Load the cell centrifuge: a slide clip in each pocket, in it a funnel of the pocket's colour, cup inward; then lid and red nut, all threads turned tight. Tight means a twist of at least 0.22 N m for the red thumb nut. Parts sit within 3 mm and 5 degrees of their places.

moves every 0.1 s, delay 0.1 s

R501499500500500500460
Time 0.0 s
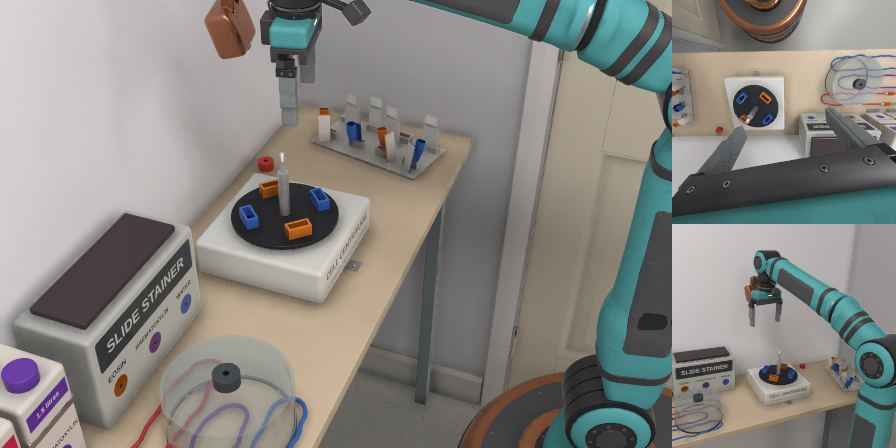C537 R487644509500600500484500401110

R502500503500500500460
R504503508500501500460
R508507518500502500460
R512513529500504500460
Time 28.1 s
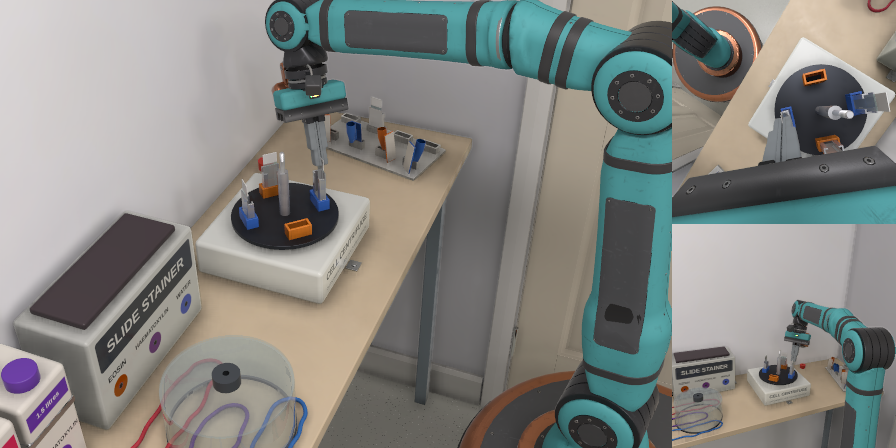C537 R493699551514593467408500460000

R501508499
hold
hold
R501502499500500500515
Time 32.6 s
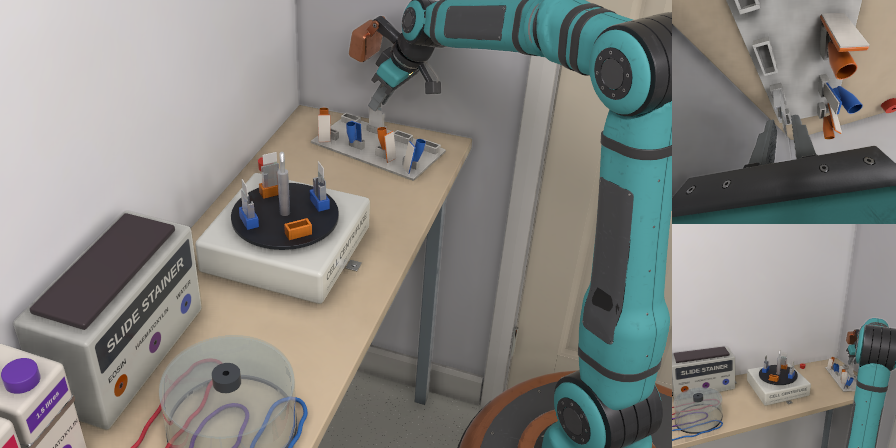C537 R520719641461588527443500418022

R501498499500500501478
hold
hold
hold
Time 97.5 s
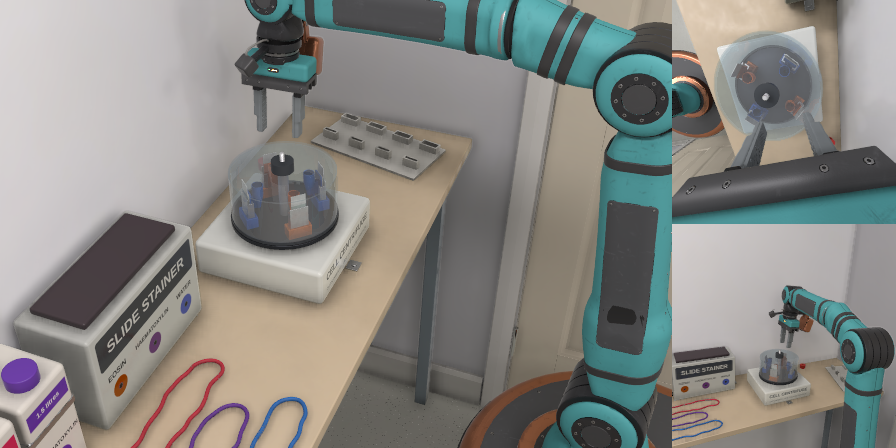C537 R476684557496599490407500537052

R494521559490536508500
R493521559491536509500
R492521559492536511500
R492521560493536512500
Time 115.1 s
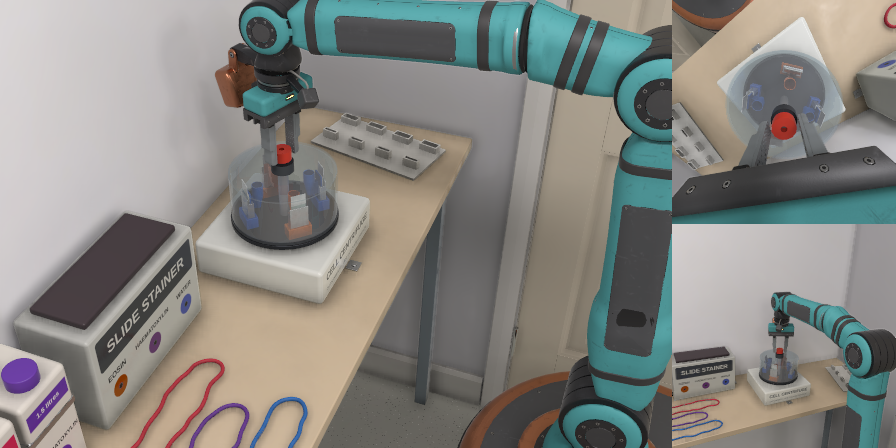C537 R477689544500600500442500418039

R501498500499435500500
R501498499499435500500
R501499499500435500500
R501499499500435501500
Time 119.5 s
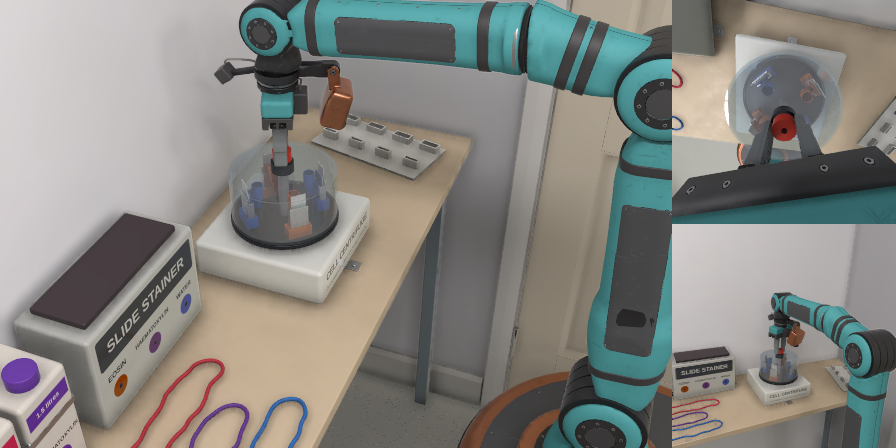C537 R477689544500600500508500600031

hold
R502498500500501500500
hold
hold
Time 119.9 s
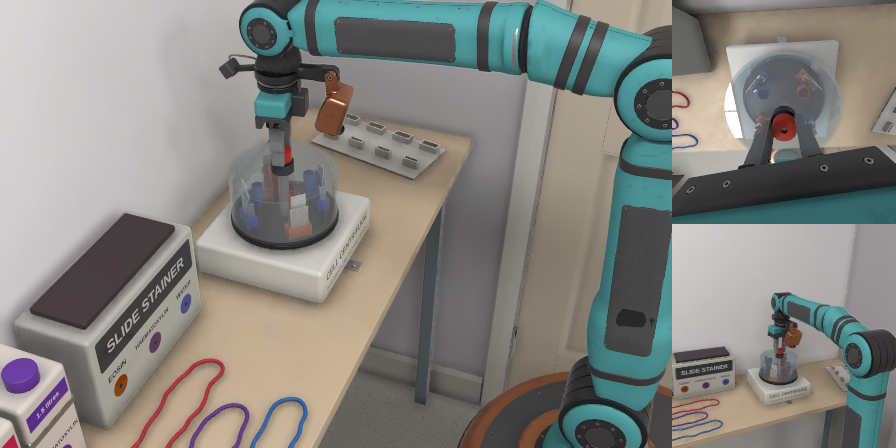C537 R477689544500600500519500598031

R502498500500499500510
R502498500500499500508
R501498500
hold
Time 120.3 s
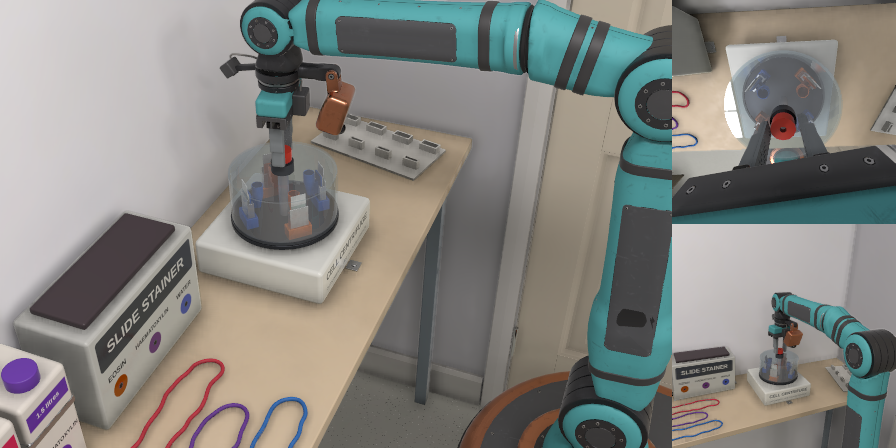C537 R477689544500600500519500598039

R500499499500496500500
R501499499500478500500
R501499499500457500500
R501499500500441500500
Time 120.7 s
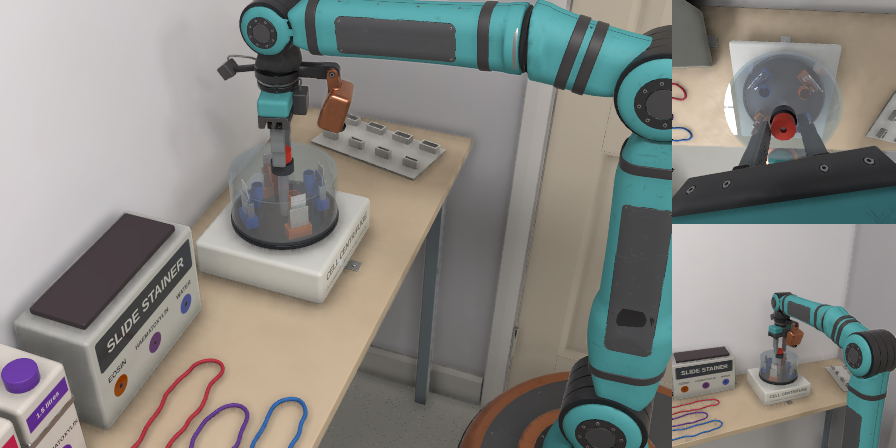C537 R477689544500600500496500600039

R501499500500436500500
R501498499500435500500
R501498499500435501500
R501498499500435501500
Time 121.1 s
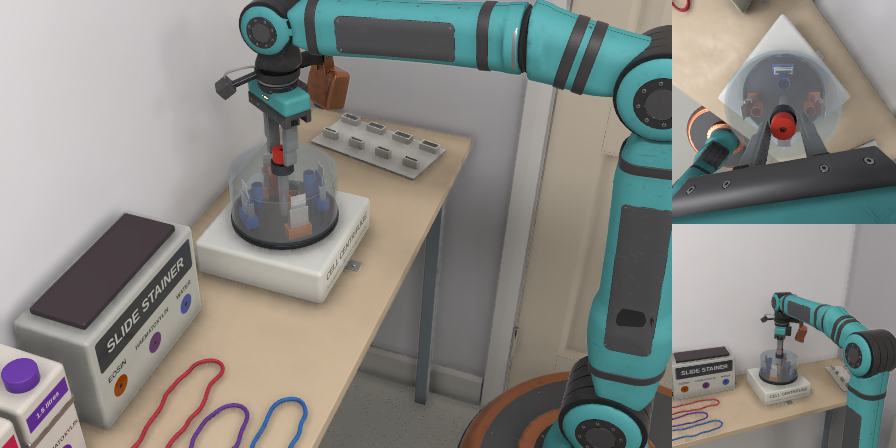C537 R477689544500600499427501568039

R501499500501435501500
R501499499501435500500
R501499499501434500500
R501499499500434500500
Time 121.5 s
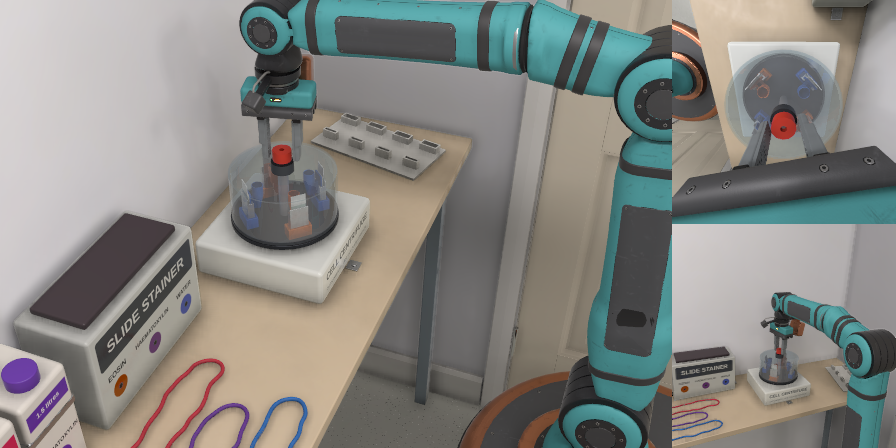C537 R477689544500600500400500495039

R501499500500435500500
R501499500500435500500
R501499499500435501500
R501499499500435501500
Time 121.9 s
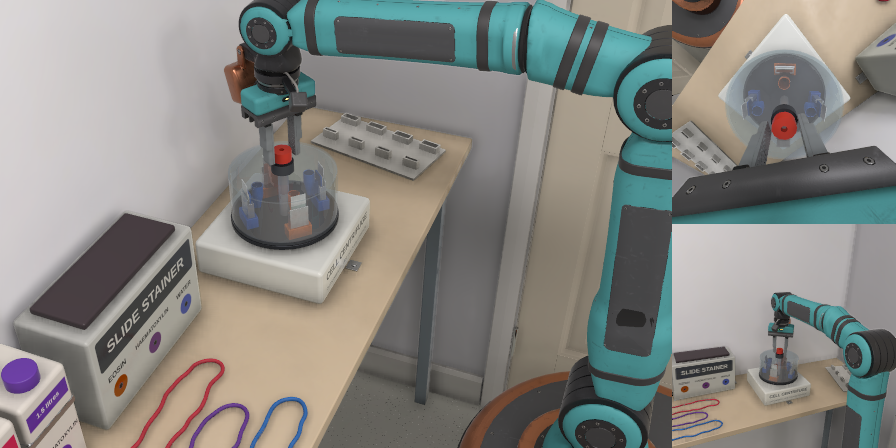C537 R477689544500600500427500431039

R501498499500435500500
R501498500500435500500
R501499500500435500500
R501499500500435500500
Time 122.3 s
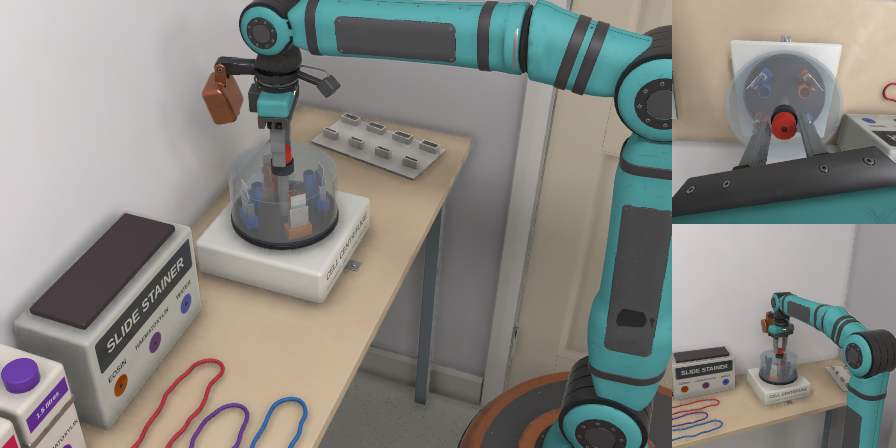C537 R477689544500600500498500400039

R501499499500435500500
R501499499500435500500
R501499499500435500500
R501499500500435500500
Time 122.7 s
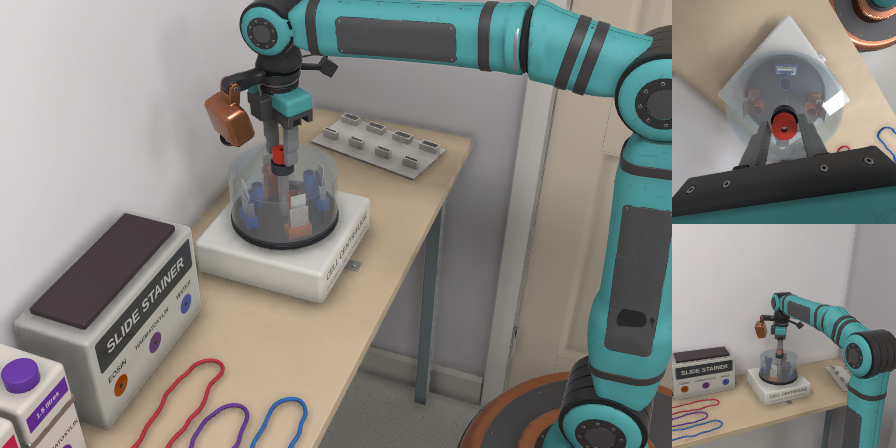C537 R477689544500600500577500436039

R501499500500437500500
R501499500500449500500
R501499499500464500500
R501499499500481500500
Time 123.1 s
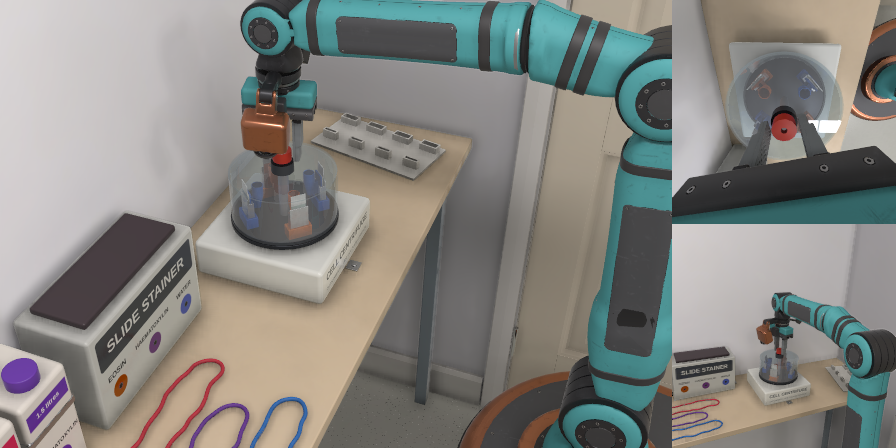C537 R477689544499600500600501496039

hold
R500499499500498499500
R500499499500500499461
R500499499500500500500
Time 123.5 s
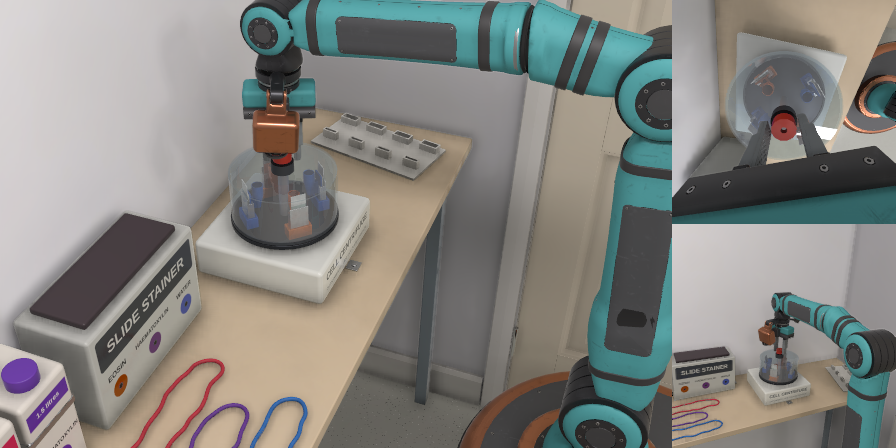C537 R477689544500600500600500504039

R501499500
hold
R501499500500504501500
R501499500500523500500
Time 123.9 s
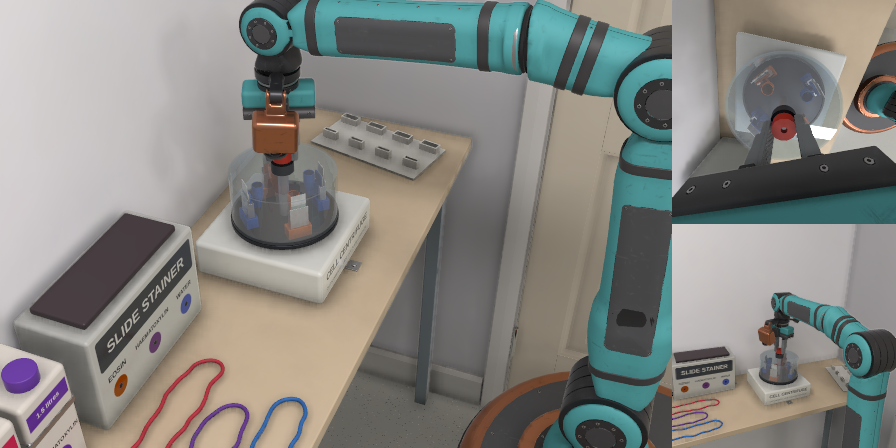C537 R477689544500600500600500503030

R501499500500545500500
R501499500500561501500
R501499500500566501500
R501499500500567500500
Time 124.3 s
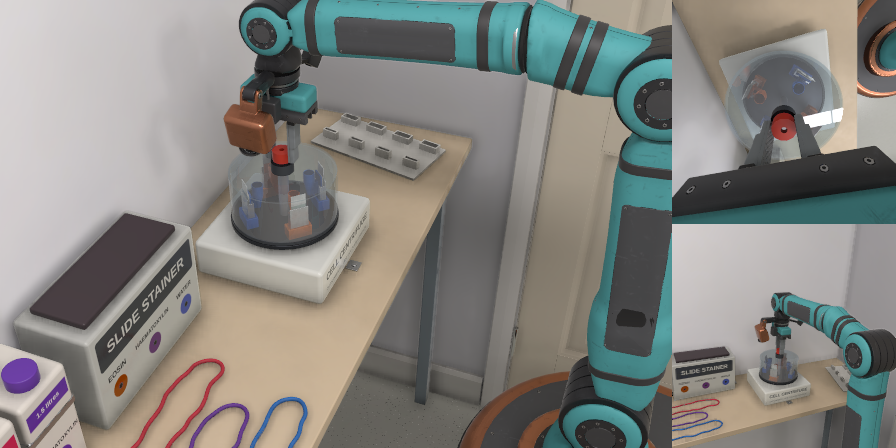C537 R477689544500600500588500452030

R500499500500567500500
R500499500501567500500
R500499500501567500500
R500499500501567500500
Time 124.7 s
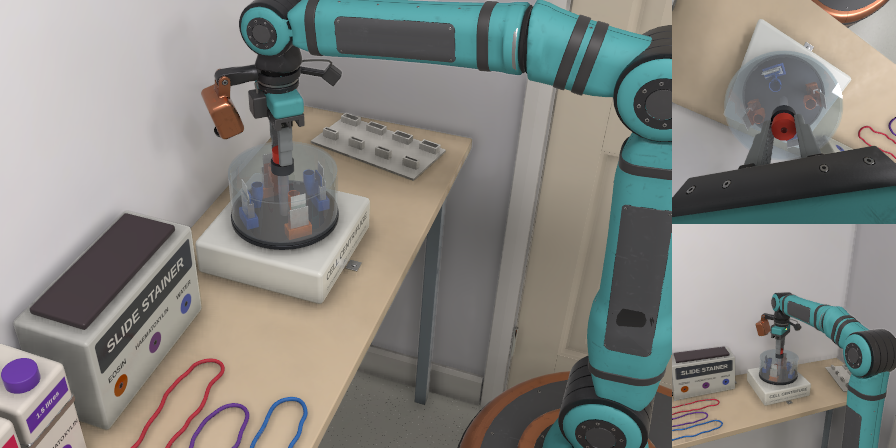C537 R477689544500600499525499403030

R501499500501567500500
R501499500501567500500
R501499500501567500500
R501499500501567500500
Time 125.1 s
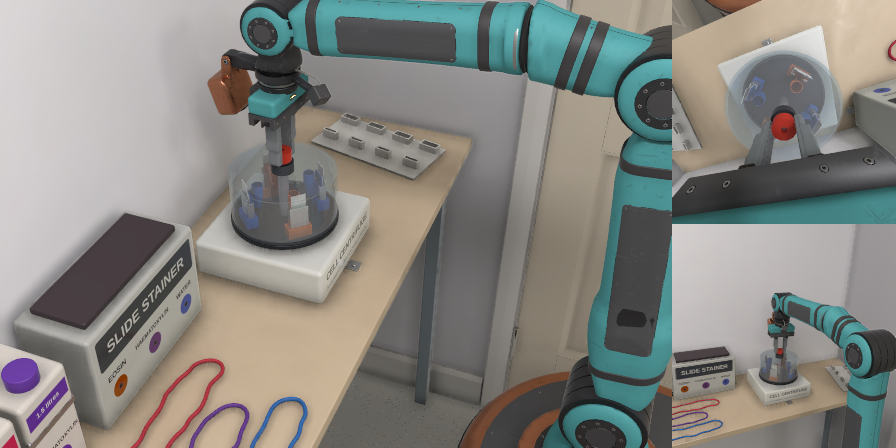C537 R477689544500600500446499416030

R501499500500567500500
R501498500500567500500
R501498500500567499500
R501498500500567499500
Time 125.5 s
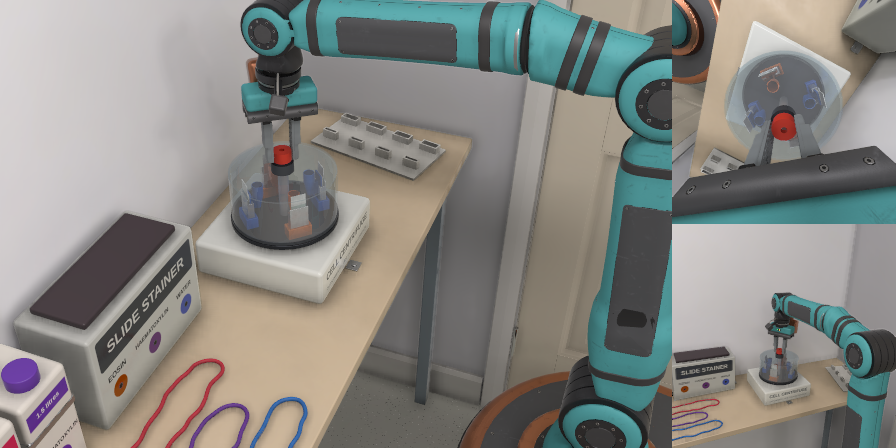C537 R477689544499600500400499492030

R501498500500567499500
R501498500500567499500
R501498500500567500500
R501498500499567500500
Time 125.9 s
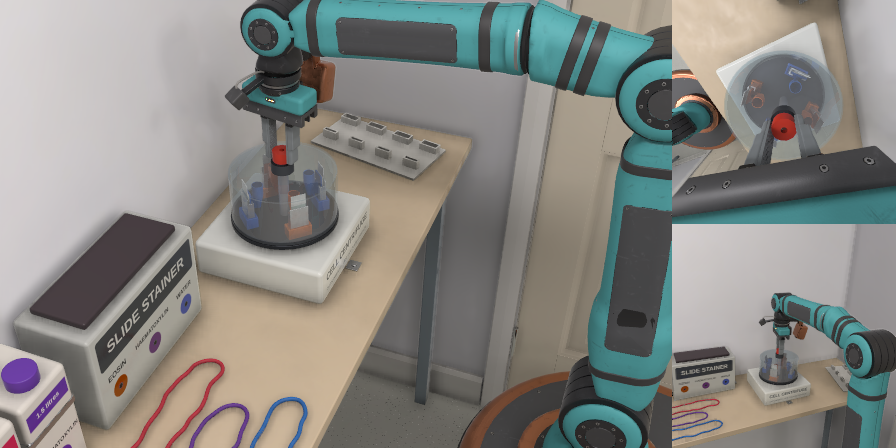C537 R477689544499600500420499560030

R501498500499567500500
R501498500499567500500
R501498500499564500500
R501498500499545500500
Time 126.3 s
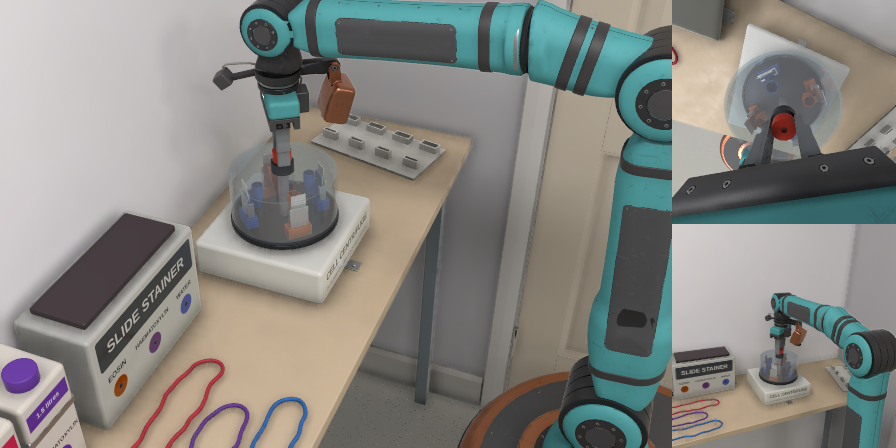C537 R477689544500600501499499600030

hold
hold
hold
hold
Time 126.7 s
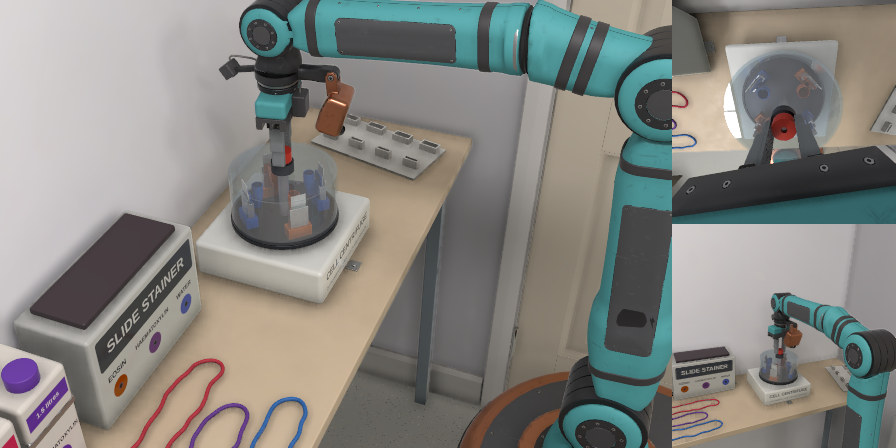C537 R477689544500600501519499598030

R501498500499500500510
hold
hold
hold
R501499499500488500500
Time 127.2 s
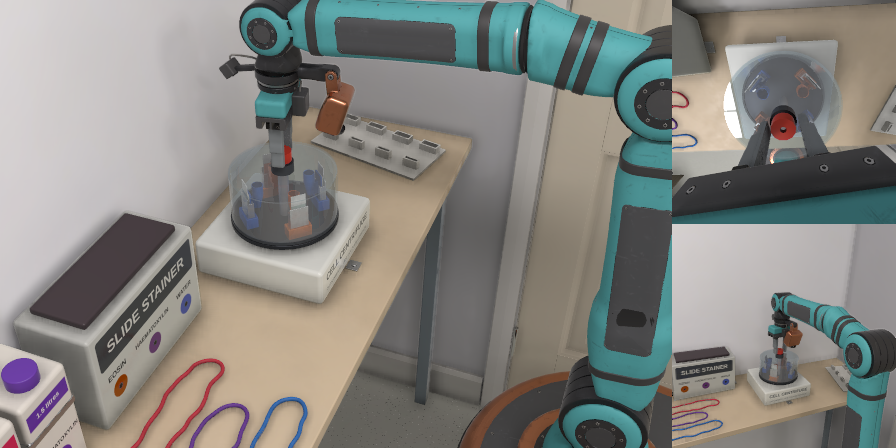C537 R477689544500600500519500598040

R501499499500467500500
R501499499500447500500
R501499499500437500500
R501499499500435501500
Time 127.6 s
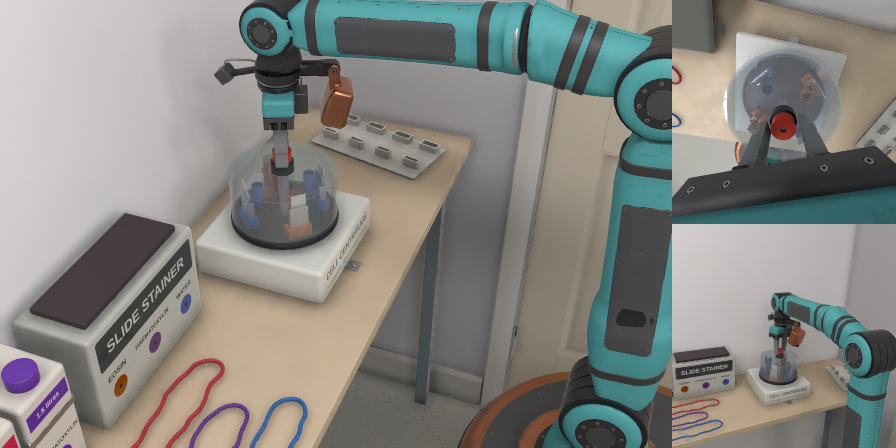C537 R477689544500600500477500597040

R501499499500435501500
R501498500500435500500
R501498500501435500500
R500499500501435500500
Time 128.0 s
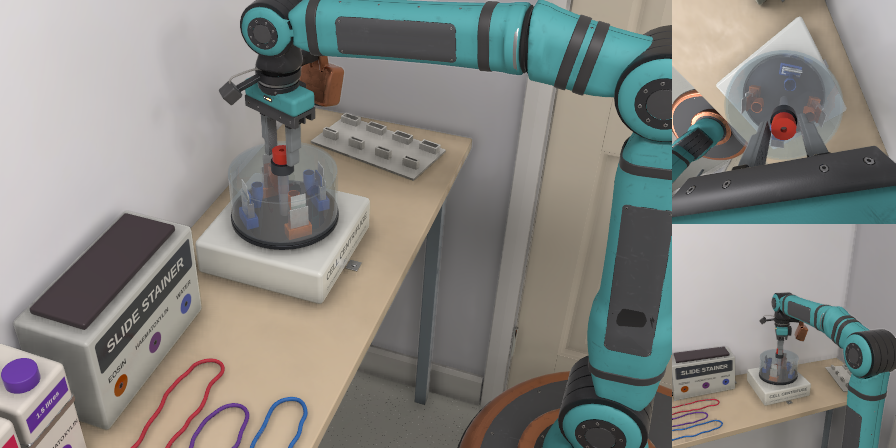C537 R477689544500600500420500560040

R501499499500435501500
R501499499500435500500
R501499499500435500500
R501499499500434500500
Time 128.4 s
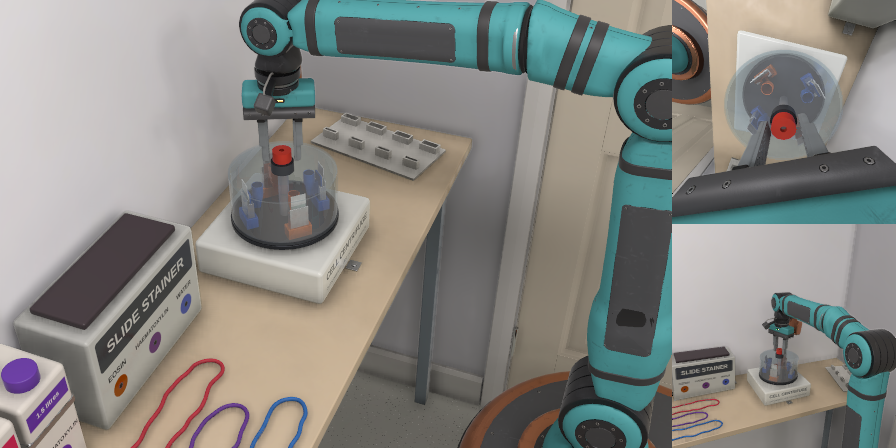C537 R477689544500600500401500485040

R501499499500434500500
R501498500500435501500
R501498500500435501500
R501499500500435500500
